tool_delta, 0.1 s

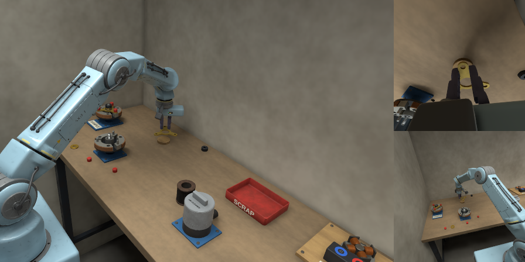R -86 575 1142, 0 100 1, 99 0 11, 17. Camera 633, 4 46 89, 100 -9 0

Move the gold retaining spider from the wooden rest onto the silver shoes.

R490477473500499504483
